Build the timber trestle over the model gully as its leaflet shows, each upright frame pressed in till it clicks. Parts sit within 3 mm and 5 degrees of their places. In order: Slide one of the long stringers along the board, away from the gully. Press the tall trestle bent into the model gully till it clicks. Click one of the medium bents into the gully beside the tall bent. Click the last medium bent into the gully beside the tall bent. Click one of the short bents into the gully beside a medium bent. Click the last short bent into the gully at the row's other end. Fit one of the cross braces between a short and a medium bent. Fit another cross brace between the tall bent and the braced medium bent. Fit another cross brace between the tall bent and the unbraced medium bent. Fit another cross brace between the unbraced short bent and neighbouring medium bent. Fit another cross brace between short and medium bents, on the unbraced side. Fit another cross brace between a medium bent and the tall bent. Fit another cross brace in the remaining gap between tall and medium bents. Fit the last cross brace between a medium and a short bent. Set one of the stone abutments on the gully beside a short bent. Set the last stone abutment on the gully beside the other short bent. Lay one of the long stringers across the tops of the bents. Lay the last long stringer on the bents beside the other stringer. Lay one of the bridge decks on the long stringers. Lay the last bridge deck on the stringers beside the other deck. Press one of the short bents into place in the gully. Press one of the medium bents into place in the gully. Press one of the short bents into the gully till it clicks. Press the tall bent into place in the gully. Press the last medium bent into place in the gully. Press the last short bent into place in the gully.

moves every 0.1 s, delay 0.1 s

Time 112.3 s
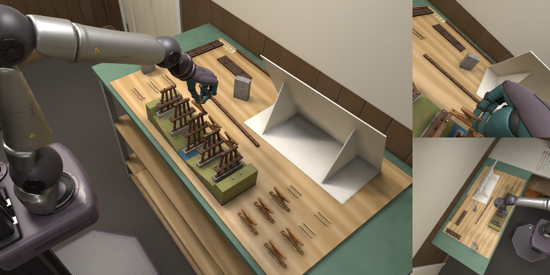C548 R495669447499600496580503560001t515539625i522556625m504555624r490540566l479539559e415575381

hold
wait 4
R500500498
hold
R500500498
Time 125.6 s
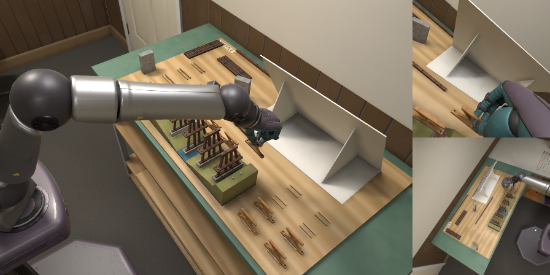C548 R534669405500600500580500560002t515538625i520556625m503554623r490540566l479539559e433591359

R453476552500497501500
R453478552
R453480553500498501500
R452482554501498501500
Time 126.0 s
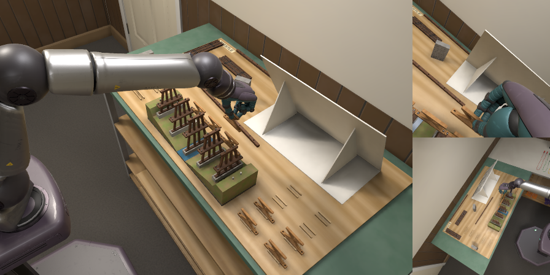C548 R517660424500600500579500562002t515538625i520556625m503554623r490540566l479539559e423584366

R452484554501497501500
R452486553
R452489553500498501500
R452495553500498501500
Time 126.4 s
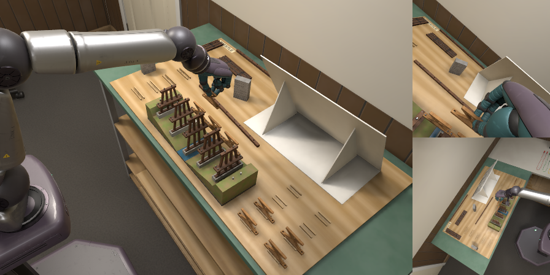C548 R502655442499600501577500564002t515538625i520556625m503554623r490540566l479539559e415580372

R454504551500497501500
R462514542
R471524532
R480533521
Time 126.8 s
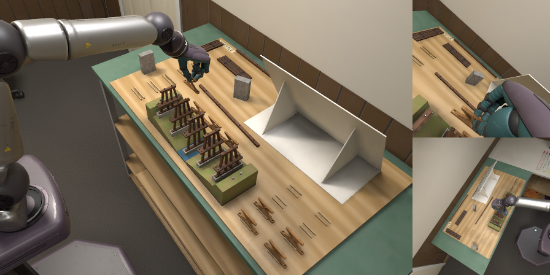C548 R488657458498600500575501566002t515538625i520556625m503554623r490540566l479539559e410579377

R487537514
R492536507
R496531503501500500500
R498520500
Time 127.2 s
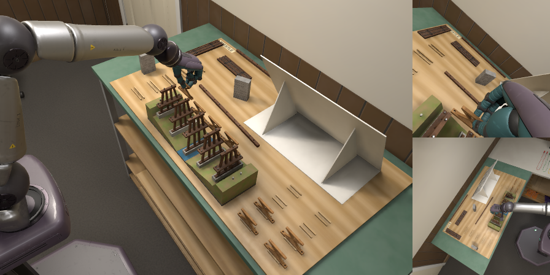C548 R484669464498600500575502566002t515538625i520556625m503554623r490540566l479539559e412581382

hold
hold
hold
hold
